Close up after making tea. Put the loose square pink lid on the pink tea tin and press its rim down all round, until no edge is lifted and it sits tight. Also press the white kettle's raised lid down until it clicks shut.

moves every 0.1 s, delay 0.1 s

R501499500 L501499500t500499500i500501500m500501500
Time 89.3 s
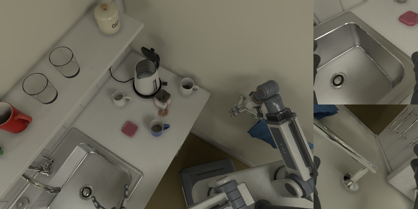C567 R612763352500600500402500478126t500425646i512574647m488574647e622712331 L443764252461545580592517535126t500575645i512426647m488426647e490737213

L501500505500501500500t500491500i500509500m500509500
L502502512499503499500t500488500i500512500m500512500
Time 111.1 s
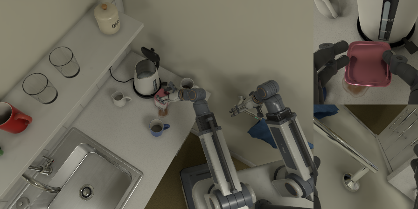C567 R612763352500600500402500478126t500425646i512574647m488574647e622712331 L504772379437570535559514580047t500533646i512468646m488469647e549732334

L500506500
L500506499
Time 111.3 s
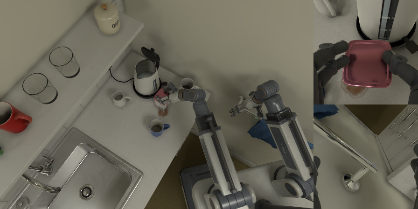C567 R612763352500600500402500478126t500425646i512574647m488574647e622712331 L504773380437570535559513580047t500533646i512468646m488469647e549733334

L499507500
L498509500
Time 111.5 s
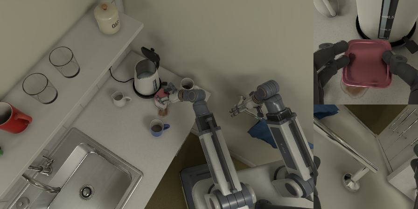C567 R612763352500600500402500478126t500425646i512574647m488574647e622712331 L504773380437569536559513580046t500532645i512468646m488468647e549733334

L498511500
L497512500m500501500
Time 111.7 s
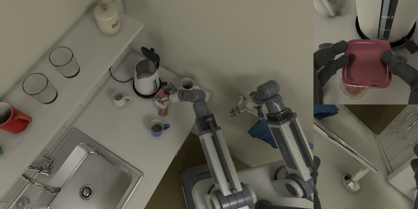C567 R612763352500600500402500478126t500425646i512574647m488574647e622712331 L504773380437569536559513580046t500532645i512468646m488468646e549733334

hold
hold
L498508499t500502501
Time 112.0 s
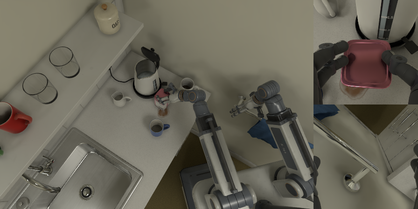C567 R612763352500600500402500478126t500425646i512574647m488574647e622712331 L504773380437568536559513579046t500531645i512468646m488467646e549734334

L499503498m500502501
L500498498m500502501
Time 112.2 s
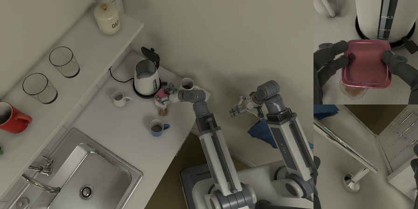C567 R612763352500600500402500478126t500425646i512574647m488574647e622712331 L504773380437569536559513579046t500532645i512468646m488468646e549733334

L501493498
L501493499t500501501
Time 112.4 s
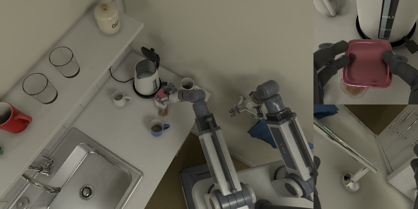C567 R612763352500600500402500478126t500425646i512574647m488574647e622712331 L504772379437570535559513580047t500533646i512468646m488469647e549732334

L501495499t500499500
Lm500499500
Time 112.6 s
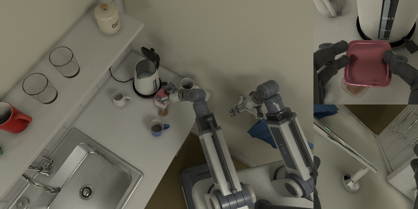C567 R612763352500600500402500478126t500425646i512574647m488574647e622712331 L504772379437570535559513580047t500533646i512468646m488469647e549732334

hold
Lt500503500i500496501m500495500
Lt500512500i500488501m500487500
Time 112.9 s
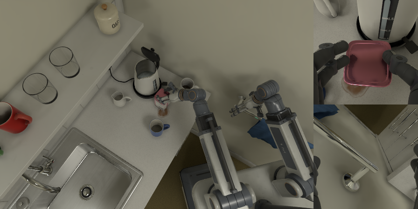C567 R612763352500600500402500478126t500425646i512574647m488574647e622712331 L504771379437570535559513580047t500533646i512468646m488469647e549731334

Lt500520500i500480500m500480500
Lt500518500m500483500
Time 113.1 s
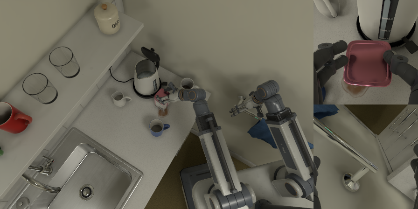C567 R612763352500600500402500478126t500425646i512574647m488574647e622712331 L504771379437570535559514580060t500539646i512462647m488462647e549731334

Li500489499
Lm500495499
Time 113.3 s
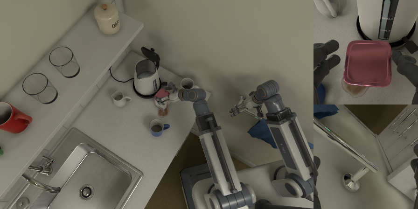C567 R612763352500600500402500478126t500425646i512574647m488574647e622712331 L504771379437570535559513580083t500551646i512451647m488451647e549731334

hold
hold
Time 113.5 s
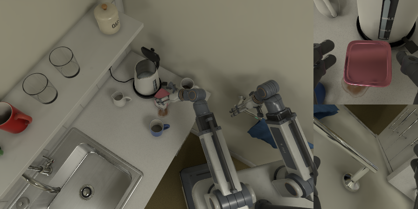C567 R612763352500600500402500478126t500425646i512574647m488574647e622712331 L504771379437570535559513580089t500553646i512448646m488448646e549731334

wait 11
L500500499
L500501499501500500500
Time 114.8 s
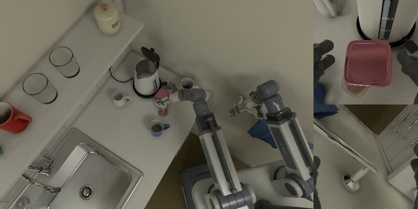C567 R612763352500600500402500478126t500425646i512574647m488574647e622712331 L504772379437570535559513580089t500554646i512448646m488447646e549732334

L500504499501499499500
L500506499502498499500
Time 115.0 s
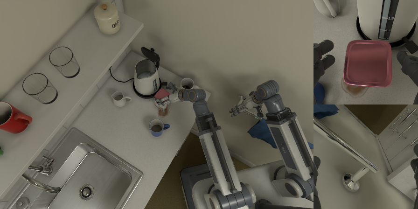C567 R612763352500600500402500478126t500425646i512574647m488574647e622712331 L504772379437570535559513580089t500554646i512448646m488447646e549732334

L500508500502498499500
L501509499502498499500
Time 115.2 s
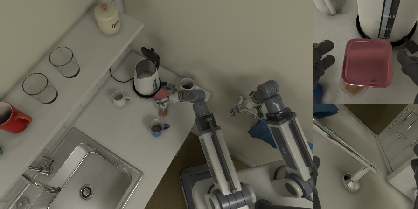C567 R612763352500600500402500478126t500425646i512574647m488574647e622712331 L504774379437570535558511581089t500554646i512448646m488447646e549734334

L501507499502498499500
L500505499
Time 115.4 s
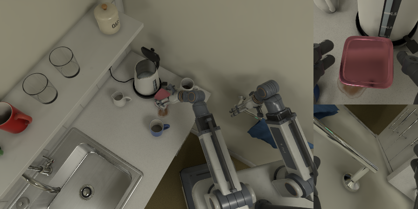C567 R612763352500600500402500478126t500425646i512574647m488574647e622712331 L504776379437570535557509582089t500554646i512448646m488447646e549735333

hold
hold
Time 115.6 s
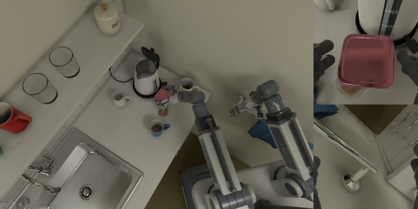C567 R612763352500600500402500478126t500425646i512574647m488574647e622712331 L504777379437570535556509582089t500554646i512448646m488447646e549736333

hold
Lt500494499i500505500m500506500
hold
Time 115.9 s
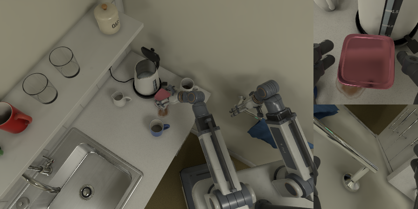C567 R612763352500600500402500478126t500425646i512574647m488574647e622712331 L504777379437570535556509582087t500553646i512449646m488448646e549736333

Lt500495500i500505500
Lt500502500i500505500m500505500
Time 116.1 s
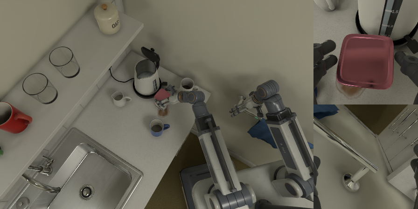C567 R612763352500600500402500478126t500425646i512574647m488574647e622712331 L504777379437570535556509582080t500549645i512452646m488452646e549736334

Lt500497500
Lt500490500i500508500m500509500
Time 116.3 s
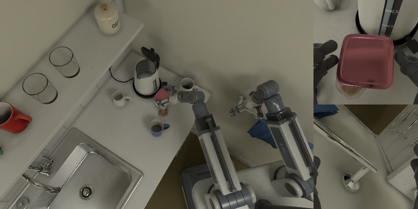C567 R612763352500600500402500478126t500425646i512574647m488574647e622712331 L504777379437570535556509582079t500551645i512455646m488453646e549736334

Lt500483500i500510500m500512500
Lt500485500
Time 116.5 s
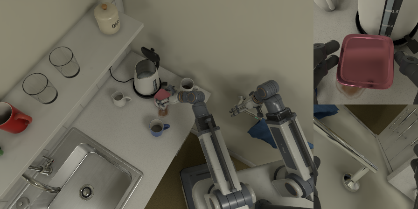C567 R612763352500600500402500478126t500425646i512574647m488574647e622712331 L504777379437570535556509582074t500548646i512460646m488453646e549736334

Lt500483498i500510499m500517499
Lm500519498
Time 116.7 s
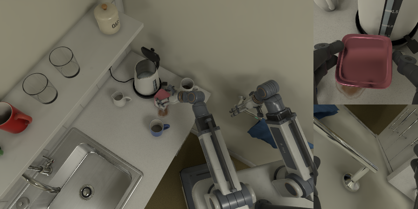C567 R612763352500600500402500478126t500425646i512574647m488574647e622712331 L504777379437570535556509582070t500546646i512465646m488452647e549736334

Lt500487499i500504500m500516499
Lt500492499i500498500m500514499
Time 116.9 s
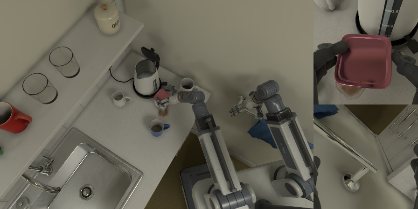C567 R612763352500600500402500478126t500425646i512574647m488574647e622712331 L504777379437570535556509582068t500545645i512468646m488452646e549736334

Lt500495500i500495501m500512500
L501498499t500497500i500493501m500510500
L501497499t500497500m500509500
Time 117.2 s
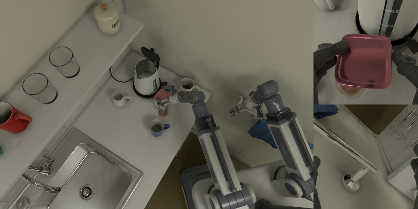C567 R612763352500600500402500478126t500425646i512574647m488574647e622712331 L504777379437570535556509582070t500546645i512466646m488452646e549736333

L501496500t500497500i500495500m500508500
L500496500
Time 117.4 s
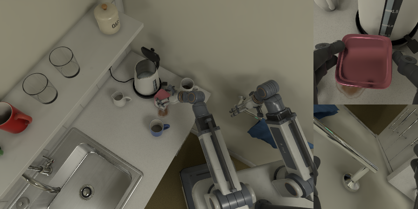C567 R612763352500600500402500478126t500425646i512574647m488574647e622712331 L504777379437570535556509582073t500547645i512462647m488452647e549736334

Lt500493500i500501500m500512500
Lt500489499i500505499m500515499
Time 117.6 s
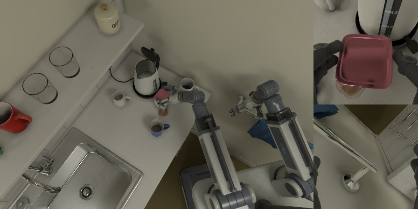C567 R612763352500600500402500478126t500425646i512574647m488574647e622712331 L504776379437570535556509582074t500547645i512460647m488453647e549735334

Lt500485499i500508499m500517499
Lt500486499i500506499m500516499
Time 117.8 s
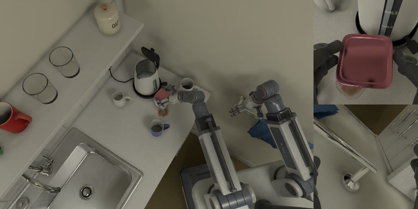C567 R612763352500600500402500478126t500425646i512574647m488574647e622712331 L504776379437570535556509582072t500547645i512463646m488453647e549735334

Lt500489499i500501500m500513499
Lt500494500i500496501m500510500
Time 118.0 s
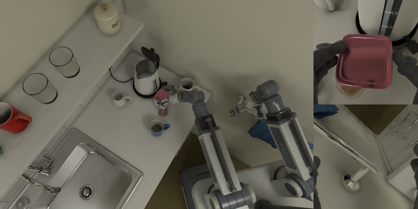C567 R612763352500600500402500478126t500425646i512574647m488574647e622712331 L504776379437570535556509582069t500546645i512467646m488453647e549735334

L501500499t500496500i500495501m500509500
L501501499t500497500i500495501m500509500
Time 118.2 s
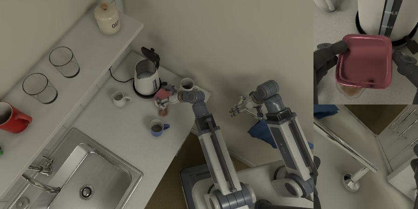C567 R612763352500600500402500478126t500425646i512574647m488574647e622712331 L504776379437570535556509582071t500547645i512465646m488452647e549735334

Lt500497500i500496500m500508500
L501500499t500495500i500498500m500510500
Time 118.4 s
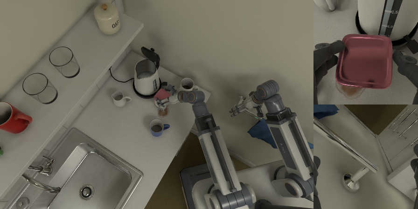C567 R612763352500600500402500478126t500425646i512574647m488574647e622712331 L504777379437569535556509582073t500548645i512462647m488453647e549736334

Lt500492500i500502500m500512500
Lt500488499i500505499m500515499
Lt500486499i500506499m500515499
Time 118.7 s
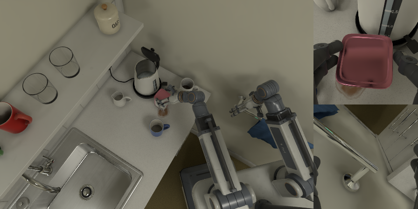C567 R612763352500600500402500478126t500425646i512574647m488574647e622712331 L504777379437569535556509582073t500548645i512462647m488453647e549736334

Lt500487499
L500499499t500494500i500501500m500508500
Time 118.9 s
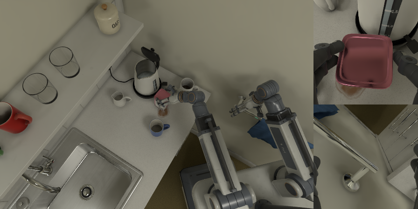C567 R612763352500600500402500478126t500425646i512574647m488574647e622712331 L504777379437569535556509582071t500547645i512465646m488453647e549736334

Lt500501500i500497501m500501500
Lt500502500i500495501m500499500
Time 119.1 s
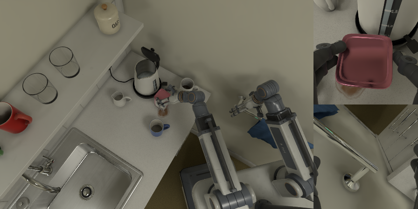C567 R612763352500600500402500478126t500425646i512574647m488574647e622712331 L504777379437570535556509582071t500547645i512465646m488453647e549736334

Lt500503500i500494500m500497500
Lt500504500i500493500m500496500
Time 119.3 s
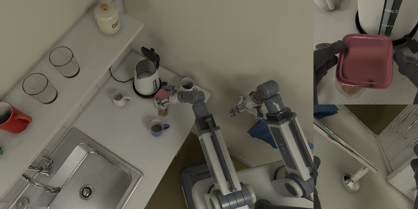C567 R612763352500600500402500478126t500425646i512574647m488574647e622712331 L504777379437570535556509582074t500549645i512463647m488452647e549736334

Lt500505500i500488500m500495500
Lt500503500i500489500m500498500
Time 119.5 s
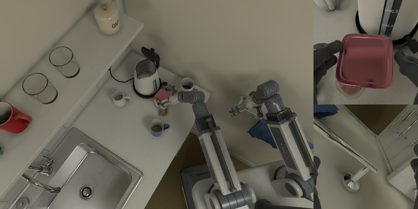C567 R612763352500600500402500478126t500425646i512574647m488574647e622712331 L504777379437570535556509582080t500551645i512459646m488449647e549736334

Lt500501500m500501500
Lt500499500m500501500
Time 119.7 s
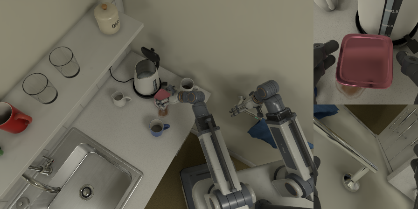C567 R612763352500600500402500478126t500425646i512574647m488574647e622712331 L504777379437570535556509582086t500553645i512452647m488448647e549736334

Lm500501500
L500495499
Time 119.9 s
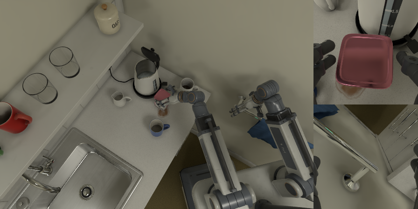C567 R612763352500600500402500478126t500425646i512574647m488574647e622712331 L504777379437570535556509582086t500552645i512450646m488449647e549736334

L500489499499501501500
L500485498498502501500
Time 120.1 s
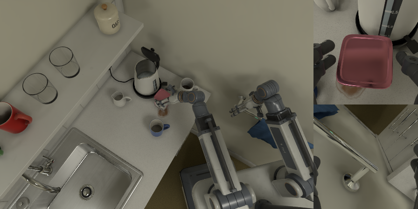C567 R612763352500600500402500478126t500425646i512574647m488574647e622712331 L504775379437569535557510582086t500552645i512450646m488449647e549735334

L500483499497503502500
L500486499498503501500
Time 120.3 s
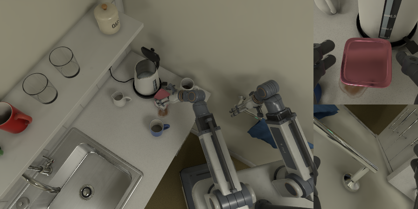C567 R612763352500600500402500478126t500425646i512574647m488574647e622712331 L504772379437569535558512580086t500552645i512450646m488449647e549732334

L500492499
hold
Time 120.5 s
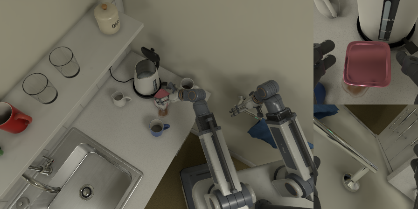C567 R612763352500600500402500478126t500425646i512574647m488574647e622712331 L504771379438570535559513579086t500552645i512450646m488449647e549731333

hold
hold
L501491501500501501500t500495500i500505500m500505500
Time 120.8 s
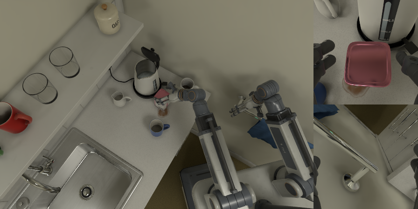C567 R612763352500600500402500478126t500425646i512574647m488574647e622712331 L504771379438570535559513579086t500552645i512450646m488449647e549731333

L503483505501502501500
L507476515503507501500i500505500m500505500
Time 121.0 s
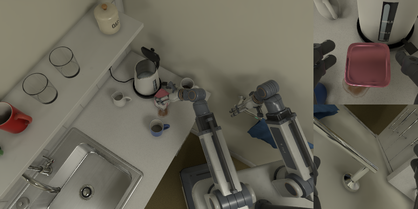C567 R612763352500600500402500478126t500425646i512574647m488574647e622712331 L504768380438569536560513579080t500549645i512452646m488452647e549729334

L511473525505512501500t500498500i500505500m500505500
L514469533507515501500t500498500i500505500m500505500
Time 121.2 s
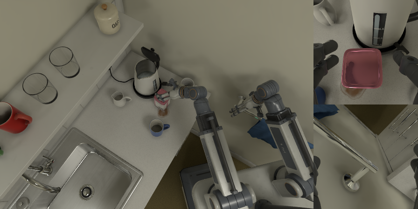C567 R612763352500600500402500478126t500425646i512574647m488574647e622712331 L506762385440568543566511574076t500547645i512455646m488454647e549725335

L515466536509517502500i500505500m500505500
L514466536510517504500t500497500i500505500m500505500
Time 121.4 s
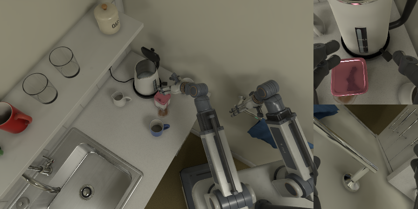C567 R612763352500600500402500478126t500425646i512574647m488574647e622712331 L510756393445564554574507567072t500546645i512458646m488457647e549721336

L513468534509517507500t500497500i500505500m500505500
L513470532507516510500t500495500i500505500m500505500
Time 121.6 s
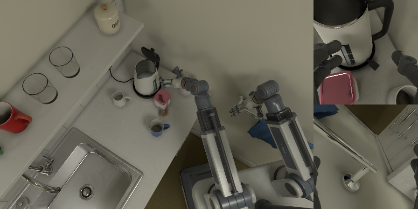C567 R612763352500600500402500478126t500425646i512574647m488574647e622712331 L512749401450558564581507558068t500545645i512460646m488460647e549719338

L512471530505515512500t500495500i500505500m500505500
L509471529501514513500t500495500i500505500m500505500
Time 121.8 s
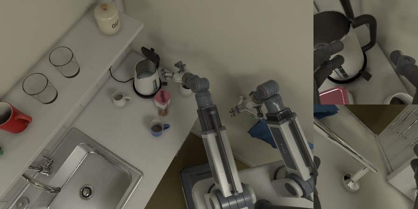C567 R612763352500600500402500478126t500425646i512574647m488574647e622712331 L515743407453552571586512549062t500542645i512463646m488462647e550717340

L505472530497514513500t500495500i500505500m500505500
L501473529492514510500t500495500i500505500m500505500
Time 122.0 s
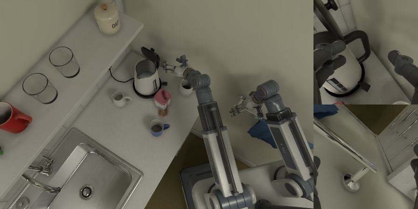C567 R612763352500600500402500478126t500425646i512574647m488574647e622712331 L516738414455549575589521540057t500539645i512466646m488465647e549714344

L497475527489514507500t500495500i500505500m500505500
L493477525488514502500t500495500i500505500m500505500
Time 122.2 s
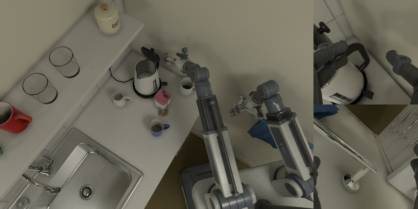C567 R612763352500600500402500478126t500425646i512574647m488574647e622712331 L516733420460553575591528529051t500536645i512469647m488468647e546707350

L490480524488514496500t500495500i500505500m500505500
L486484521492512490500t500495500i500505500m500505500
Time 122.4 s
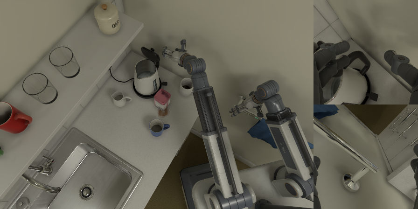C567 R612763352500600500402500478126t500425646i512574647m488574647e622712331 L514729425468560573594529517045t500533645i512471647m488471647e540700357

L483489517497509485500t500495500i500505500m500505500
R500499499 L482495512501505484500t500495500i500505500m500505500
